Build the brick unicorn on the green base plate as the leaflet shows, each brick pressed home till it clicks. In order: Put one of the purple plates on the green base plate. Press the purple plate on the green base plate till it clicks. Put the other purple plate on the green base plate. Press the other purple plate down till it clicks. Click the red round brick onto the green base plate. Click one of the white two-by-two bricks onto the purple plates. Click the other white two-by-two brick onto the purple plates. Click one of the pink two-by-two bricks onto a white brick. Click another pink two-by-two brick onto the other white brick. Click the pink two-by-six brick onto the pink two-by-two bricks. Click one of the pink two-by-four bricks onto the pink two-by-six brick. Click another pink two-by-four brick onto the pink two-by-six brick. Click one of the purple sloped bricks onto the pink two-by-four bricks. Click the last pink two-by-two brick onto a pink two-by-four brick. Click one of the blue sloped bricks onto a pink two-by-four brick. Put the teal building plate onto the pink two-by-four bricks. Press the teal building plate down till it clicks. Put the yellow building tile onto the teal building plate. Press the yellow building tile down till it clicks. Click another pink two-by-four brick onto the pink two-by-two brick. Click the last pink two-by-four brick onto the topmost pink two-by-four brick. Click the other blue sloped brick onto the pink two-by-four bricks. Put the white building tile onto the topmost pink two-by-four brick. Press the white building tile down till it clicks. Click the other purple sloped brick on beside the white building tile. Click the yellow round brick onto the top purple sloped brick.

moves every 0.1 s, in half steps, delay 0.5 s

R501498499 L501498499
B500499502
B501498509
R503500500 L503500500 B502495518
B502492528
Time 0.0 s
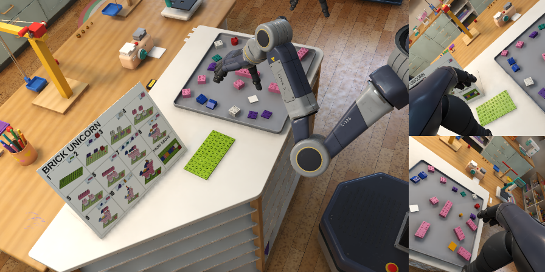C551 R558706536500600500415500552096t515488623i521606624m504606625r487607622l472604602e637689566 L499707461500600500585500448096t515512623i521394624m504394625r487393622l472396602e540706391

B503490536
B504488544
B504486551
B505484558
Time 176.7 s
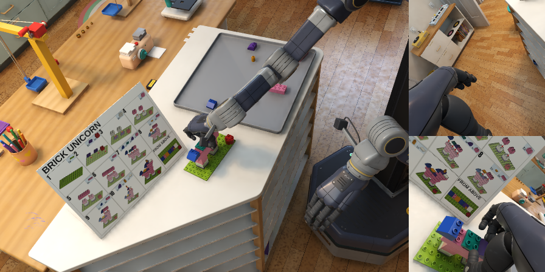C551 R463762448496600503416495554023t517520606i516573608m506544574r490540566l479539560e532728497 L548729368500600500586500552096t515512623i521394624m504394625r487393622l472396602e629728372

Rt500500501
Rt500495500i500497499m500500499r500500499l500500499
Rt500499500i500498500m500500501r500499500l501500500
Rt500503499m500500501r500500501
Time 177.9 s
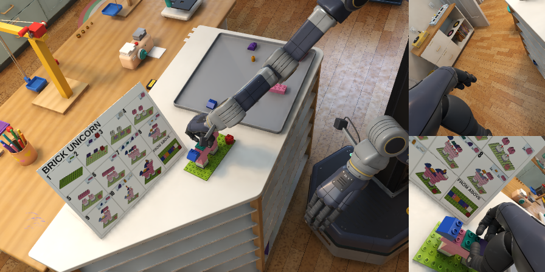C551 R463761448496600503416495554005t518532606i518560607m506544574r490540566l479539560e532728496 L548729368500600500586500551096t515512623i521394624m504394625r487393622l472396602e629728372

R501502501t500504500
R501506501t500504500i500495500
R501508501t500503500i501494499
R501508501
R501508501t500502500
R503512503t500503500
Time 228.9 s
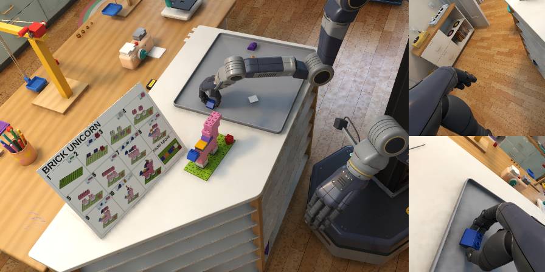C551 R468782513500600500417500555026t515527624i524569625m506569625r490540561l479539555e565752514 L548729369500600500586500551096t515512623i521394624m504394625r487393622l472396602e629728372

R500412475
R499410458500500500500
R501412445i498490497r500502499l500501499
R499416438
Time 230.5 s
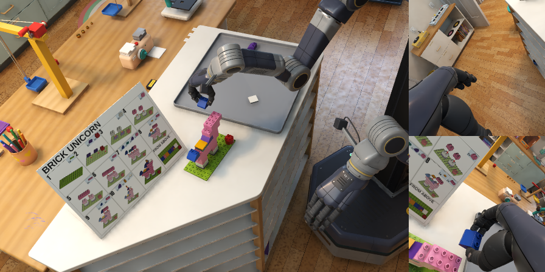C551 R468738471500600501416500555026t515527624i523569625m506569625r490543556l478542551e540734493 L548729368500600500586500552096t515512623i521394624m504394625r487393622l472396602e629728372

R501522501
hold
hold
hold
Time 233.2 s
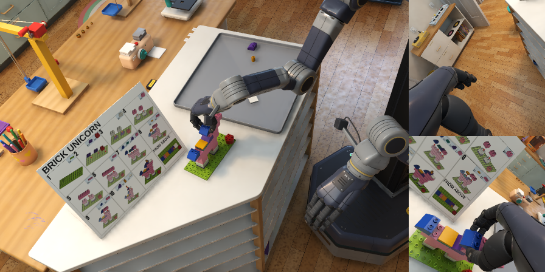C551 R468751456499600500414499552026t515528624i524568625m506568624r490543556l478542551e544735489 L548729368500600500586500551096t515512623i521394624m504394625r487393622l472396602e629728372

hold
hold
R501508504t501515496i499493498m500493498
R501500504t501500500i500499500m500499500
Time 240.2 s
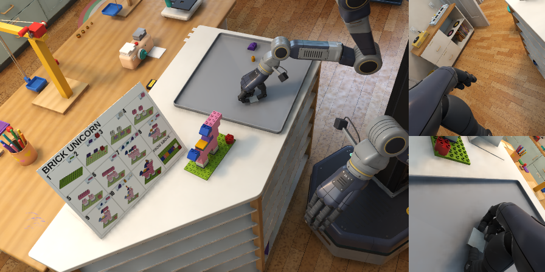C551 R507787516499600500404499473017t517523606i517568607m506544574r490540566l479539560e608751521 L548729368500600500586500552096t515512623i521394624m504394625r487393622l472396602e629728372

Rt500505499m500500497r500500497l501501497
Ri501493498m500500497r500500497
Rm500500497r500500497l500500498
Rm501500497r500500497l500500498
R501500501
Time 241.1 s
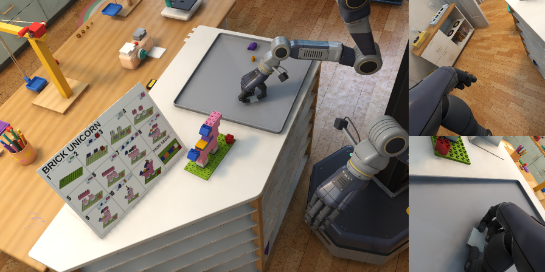C551 R508787516499600500404499473015t517525607i517567607m506544568r490540560l479539554e608751521 L548729368500600500586500551096t515512623i521394624m504394625r487393622l472396602e629728372

R493426490497482500500
R486418480497478500500
R475418465497474497500r500501499
R468420455497474497500
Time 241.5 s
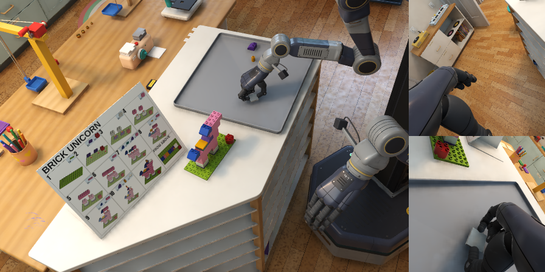C551 R508784516500600500404500472015t517525607i517567608m506544564r491541558l479540552e607751521 L548729369500600500586500551096t515512623i521394624m504394625r487393622l472396602e629728372

R462424447497474497500
R461430443497474497500
R458438437496472499500
R454450433496472499500
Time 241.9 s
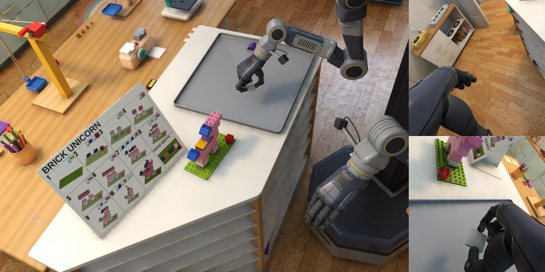C551 R505767512500600499409499459016t517525607i517567608m506545563r490541557l478541551e597753519 L548729369500600500586500551096t515512623i521394624m504394625r487393622l472396602e629728372

R449470426499474499500e421476487
R447486420499474499500
R445494422496474499500
R449496423496476499500
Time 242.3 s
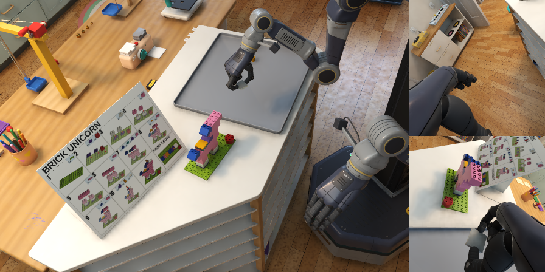C551 R497752500502600497419500441016t517525607i517567608m506545563r490542556l478541551e573753516 L548729369500600500586500551096t515512623i521394624m504394625r487393622l472396602e629728372

R455498431497478500500
R462502444497482500500
R475514465497488500500
R491524486
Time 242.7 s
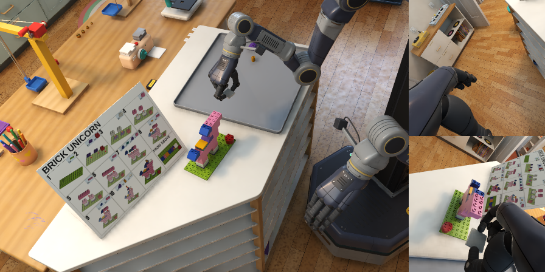C551 R485746483505600496433501426016t517525607i517567608m506545563r490542556l478541551e554748512 L548729369500600500586500551096t515512623i521394624m504394625r487393622l472396602e629728372

R499518499
hold
R501502501499500501500
R501500501
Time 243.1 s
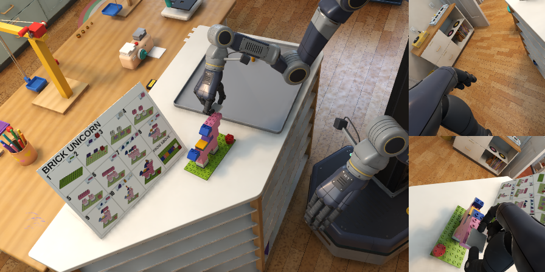C551 R476746469507600496445500416016t517525607i517567608m506545563r490542556l478541551e544742508 L548729368500600500586500551096t515512623i521394624m504394625r487393622l472396602e629728372

hold
R501500501501498499500
R501502501501496499500
R500504500
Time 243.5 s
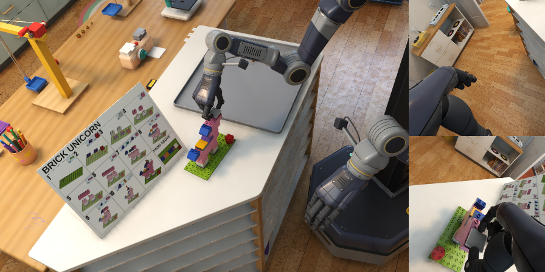C551 R475749468507600495446500416016t517525607i517567608m506545563r490542556l478541551e544742508 L548729369500600500586500551096t515512623i521394624m504394625r487393622l472396602e629728372

R501506501
R501506501
R501506501
hold
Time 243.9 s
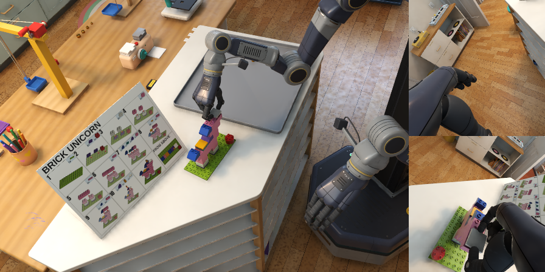C551 R475749468507600495447500415016t517525607i517567608m506545563r490542556l478541551e544742508 L548729369500600500586500551096t515512623i521394624m504394625r487393622l472396602e629728372

hold
Rt500504498i501495498r500501500
Rt500501499i500498499
Rt500499500i500501500r500499500
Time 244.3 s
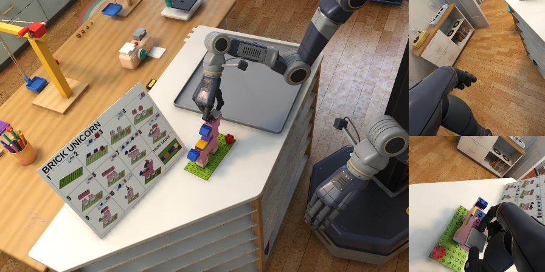C551 R475751468507600496448500415016t517525607i517567608m506545563r490542556l478541551e544742508 L548729369500600500586500551096t515512623i521394624m504394625r487393622l472396602e629728372

Rt500497500i500502500r500499500
Rt499496501i499504501
R501500501t499496500i499505500
Ri499505501
hold
Ri500503501
hold
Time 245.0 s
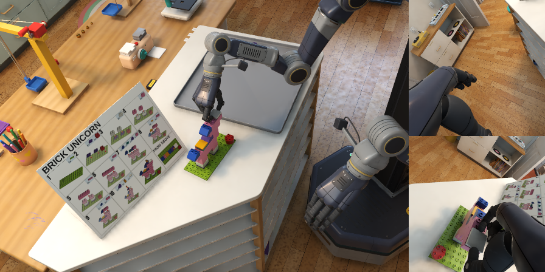C551 R475751468507600496448500415018t517524607i517568607m506545563r490542556l478541551e544742508 L548729369500600500586500551096t515512623i521394624m504394625r487393622l472396602e629728372

hold
R501500501i499503501
R501498501
R501496501
R501494501i500501501
R501488501500500511500
R501482501499502521500i500499500m500499504r500500503l500500502
R503486503499502516500m500499506r500499504l500499503
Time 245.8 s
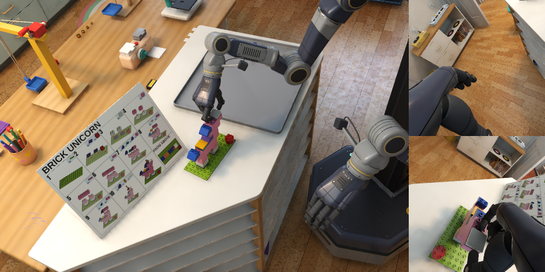C551 R475751468507600496448500415024t516520607i517573607m506545563r490542556l478541551e544742508 L548729369500600500586500551096t515512623i521394624m504394625r487393622l472396602e629728372

Rt500501500i500499500m500500506r500497504l500498506
Rm500500506r500499505
Rt501503500i501496500m500500506r500500506l501499505
R500498500t501511500i501488500
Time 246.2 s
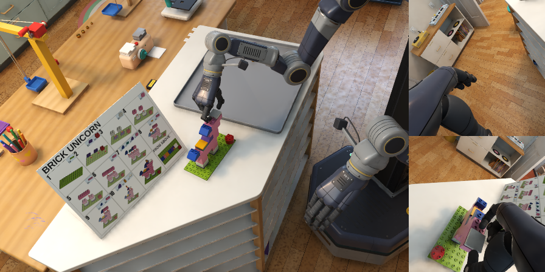C551 R475750468506600496448500415025t516520607i516575608m506545563r490542556l478541551e545743508 L548729368500600500586500552096t515512623i521394624m504394625r487393622l472396602e629728372

Ri501488500
Rt501509500i501494500
Rt500501500i500499499
Rt500496499i501497498m500500499r500500499l500500499
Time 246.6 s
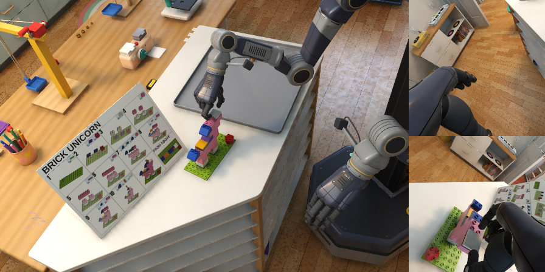C551 R475748468497600495447495415024t516520607i516574608m506544570r490539562l478539557e547744508 L548729369500600500586500552096t515512623i521394624m504394625r487393622l472396602e629728372

Rt500496500i500498500m500500501r499500500l500501500
Rt500503500m500500501l500500501
Rt500504500r500500501l500500501
hold
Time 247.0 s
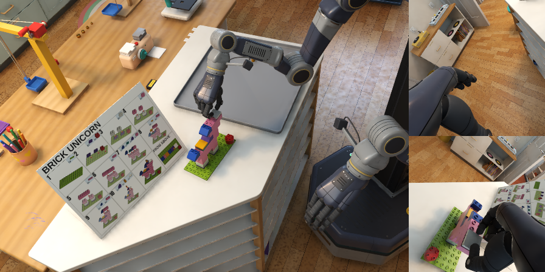C551 R475748468498600495447495415007t517531607i518562608m506544574r490540566l479539560e547744508 L548729369500600500586500551096t515512623i521394624m504394625r487393622l472396602e629728372

Rt500501499i500497499m500500499r500500499l500500499
Rt500501500i500499500m499500500r500500499
Rt500501499i500498499m500500499
Rt500501500i500501500m500500501r500500501
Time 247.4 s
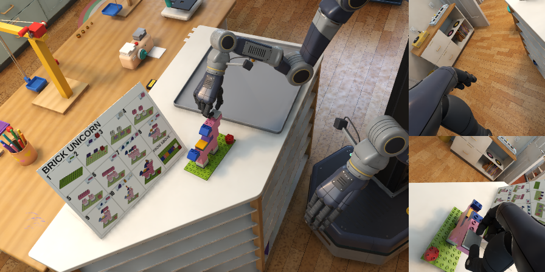C551 R475748468498600495447495415009t518528607i518561608m506544574r490540566l479539559e547744508 L548729369500600500586500551096t515512623i521394624m504394625r487393622l472396602e629728372

hold
Rt500503501i500496501
R501502501t500504500
R501506501t500504500i501495500
R501508501t500503500i501494499
R501508501
R501508501t500502500
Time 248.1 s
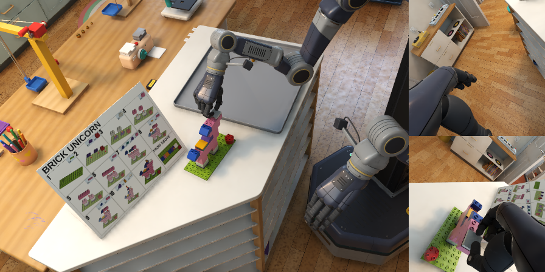C551 R475748468498600495447495415003t517533606i518560608m506543575r490540566l478539559e547744508 L548729369500600500586500551096t515512623i521394624m504394625r487393622l472396602e629728372

R500512500t500503500
R500516500500502500500
R500520497t500503501
R500524497t500503501
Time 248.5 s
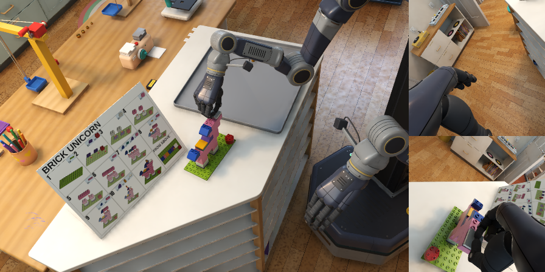C551 R475749468497600495447495415000t518538606i519553608m506543575r490540566l478539559e547744508 L548729369500600500586500551096t515512623i521394624m504394625r487393622l472396602e629728372

R500524497t501500500i500499500m500500499r500500499
R499524499t501502499i501497499m500500497r500501498l501500499
Rt501504498i501495498r500500497l501500497
Rm500500497r500500497
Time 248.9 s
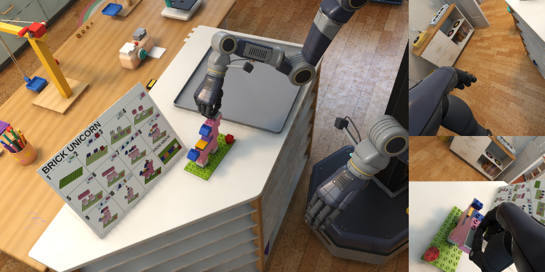C551 R474750468497600495446494416000t517540606i519552607m506543575r490540566l478539559e548744509 L548729369500600500586500552096t515512623i521394624m504394625r487393622l472396602e629728372

R503522500m500500497r500500497l501500497
Rm500500497r500500497
R506514503m500500497r500500497l500500498
R507506507
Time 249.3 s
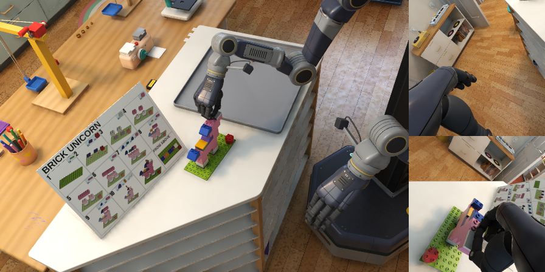C551 R474751468496600494446493416000t518540604i520551606m506543573r490540565l479539558e548744509 L548729369500600500586500551096t515512623i521394624m504394625r487393622l472396602e629728372

R506500506m500500497r500501497l500501498
R504494504m500500497l500501498
R504482504m500500497r500501498l500501498
R503472503m500501497r500501498
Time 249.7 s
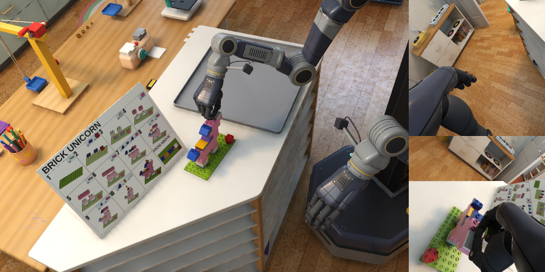C551 R474751468496600495446493416000t518540604i520550605m506543569r490540561l479539555e548744508 L548729369500600500586500551096t515512623i521394624m504394625r487393622l472396602e629728372

R503470503t501505498l500501499
R501472501m500501499r499501499l500501499
R501482501i500495498r499501499
R503494500r500501499
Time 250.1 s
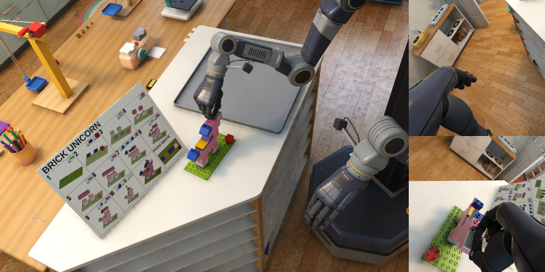C551 R474750468497600495446495416000t518540605i520551607m506544565r490541558l479540553e548744509 L548729368500600500586500551096t515512623i521394624m504394625r487393622l472396602e629728372

Rt501506497r500501499
hold
Rt500504498i501497499m500501499l500501499
Rt500499503i499503505m500499502r500501499
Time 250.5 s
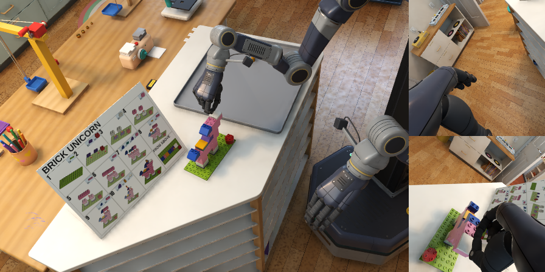C551 R474744468497600495446494416000t518540606i520551607m506545563r490542556l478541551e545743508 L548729368500600500586500551096t515512623i521394624m504394625r487393622l472396602e629728372

Rt501484514i498520516m499497520r500500501l501500500
Rt497465519i499539519m498520553l501498502
Rt498456513i503547510m499554557r500498505l501498505
Rt500468503i503530499m499555536r500498509l501497506
Rt500482498i505514497m502535509l500500505
Rt499491498m502518500l500500503
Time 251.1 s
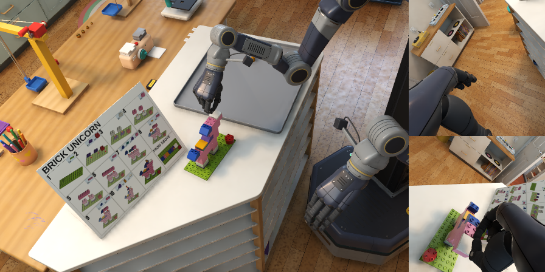C551 R475744468497600495446494416000t517539608i519553611m506544564r490543555l478542550e545742508 L548729369500600500586500551096t515512623i521394624m504394625r487393622l472396602e629728372

Rt499496499m501511500r500500502l500500502
Ri501502500l500499502
R500498506t500504501i500494501m500495500
R495492523501498501500t500512502i500485501m500488500
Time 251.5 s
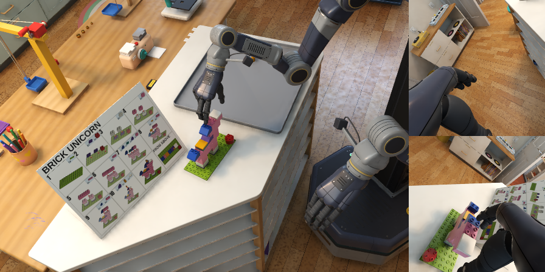C551 R475744468497600495446494416088t517494625i520601625m505593626r490541563l479539556e545742508 L548729369500600500586500551096t515512623i521394624m504394625r487393622l472396602e629728372

R489484545t500512501m500489500
R483476567501500501500t500512500i500489500m500489500
R480474584503500503500t499510500i500489500m500488500
R487476596503498503500t499511500i500489500m500488500
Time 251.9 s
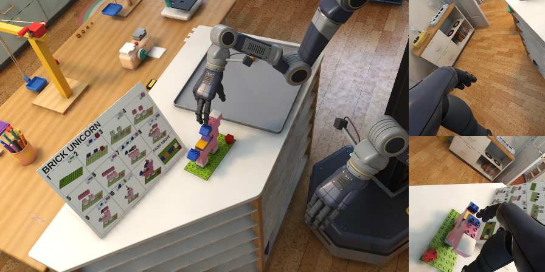C551 R475744468497600495446494416096t515488623i524605624m506606626r490541566l478539559e545742508 L548729369500600500586500551096t515512623i521394624m504394625r487393622l472396602e629728372

R497480606503498503500t500512500i500490500m500488500
R509482609504498504500t500510500i500495500m500495500
R517488609t500502500i500497500m500495500
R523492609503498503500t500502500
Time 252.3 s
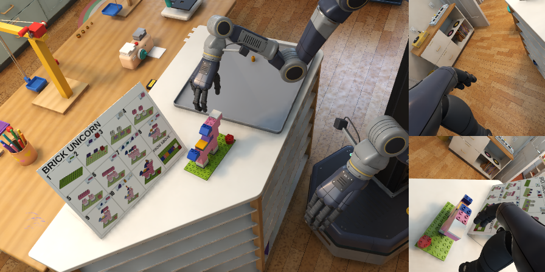C551 R471740479496600496447495415071t516503625i523587626m506591626r490541566l478539559e542741510 L548729368500600500586500551096t515512623i521394624m504394625r487393622l472396602e629728372

R527494607503498503500t500502499i500498499m500497499
R528496606504498501500t501508499i500496499m500496499r500500498l501501498e506498556
R531498606506498503500t500501500i500501500m501500500r500499500l501500500e520500586
R534500606m500501500r500500501e532498599
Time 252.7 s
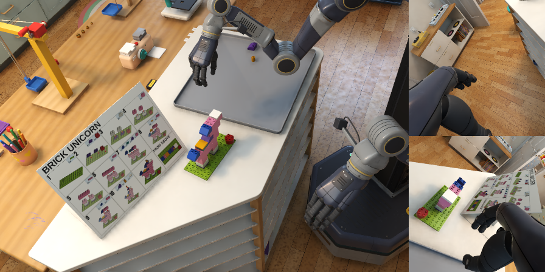C551 R471736502493600499449496414046t515516625i523576626m506578626r490541566l478539559e539739517 L548729369500600500586500551096t515512623i521394624m504394625r487393622l472396602e629728372

R535502607503498503500r500500501e538496593
R537504606503498503500e541492581
R537508603503498503500e541492570
R540514600503498503500e543494559
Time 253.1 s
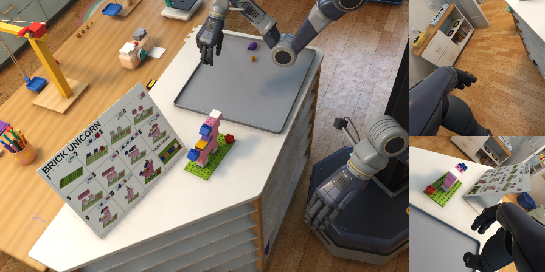C551 R476735526491600501450496414038t515520624i523573625m506574625r490541565l479539558e539739528 L548729369500600500586500551096t515512623i521394624m504394625r487393622l472396602e629728372

R544520598503498503500e545496549
R547530596504498504500e543500536
R547540590e541504523
R549554579503498503500
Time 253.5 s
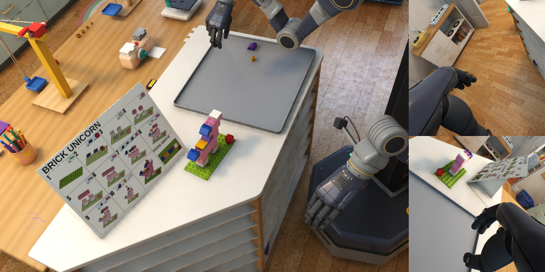C551 R484736549489599503451497413042t515518624i523576625m506575625r490540566l479539559e547738548 L548729369500600500586500551096t515512623i521394624m504394625r487393622l472396602e629728372

R552566567504498504500
R553576554
R553580546503498503500
R547574538504498504500
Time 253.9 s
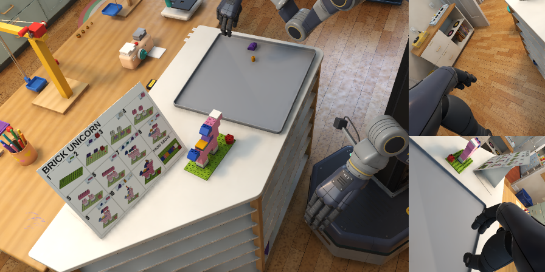C551 R493742570486599506453498412042t515518624i523576625m506575625r490540566l479539559e557737558 L548729369500600500586500551096t515512623i521394624m504394625r487393622l472396602e629728372

R541564529
R531548522503500500500
R521534515503500500500
R511516508
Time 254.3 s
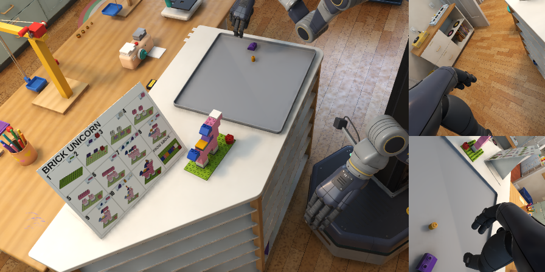C551 R502755583484598507453498412042t515518624i523576625m506575625r490540566l479539559e566741559 L548729369500600500586500551096t515512623i521394624m504394625r487393622l472396602e629728372

R506504503
hold
hold
R501518499e491504489
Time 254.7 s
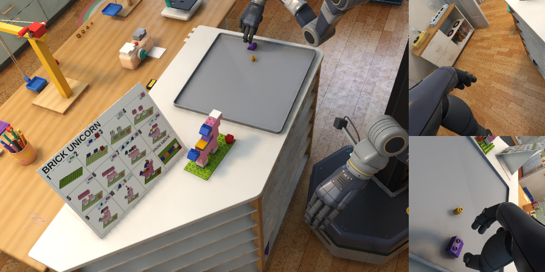C551 R511770591482598509454499411042t515518624i523576625m506575625r490540566l479539559e572744556 L548729369500600500586500551096t515512623i521394624m504394625r487393622l472396602e629728372

R500540497t500504500i500496500m500496500e488508480
R500548497t500506499i500498500m500498500e495508482
R501542501t500503500i500497500m500498500
R503524500t500506499i500497500m500498500r500500499
R503506500t501511498i500494499m500495499r500500497l500500498
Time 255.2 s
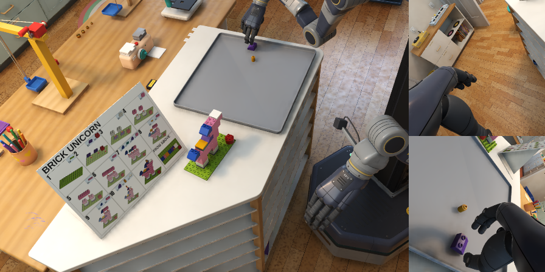C551 R512772591482598509454500411042t515518624i523576625m506575625r490540566l479539559e573744555 L548729369500600500586500552096t515512623i521394624m504394625r487393622l472396602e629728372

Rt500499500i501500500m500499500r499500500l500500501
Rt500497501r500500501l500500501
Rt500505499i500497499m500497499r500500501l500500501
Rt501515496i499492498m500493498r500500497l500500498
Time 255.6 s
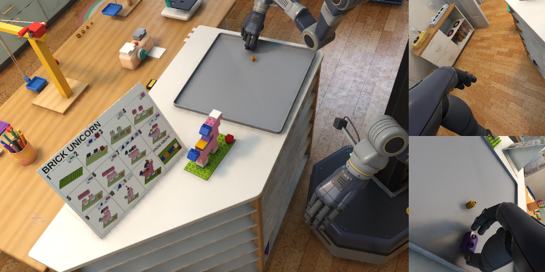C551 R512781591482598509454500411035t515523624i523573625m506573625r490540566l479539559e572746552 L548729369500600500586500551096t515512623i521394624m504394625r487393622l472396602e629728372

Rt502520494i498489498m500491497l501500497
Rr500500497
Ri499490498m500491497r500500497l501501497
hold
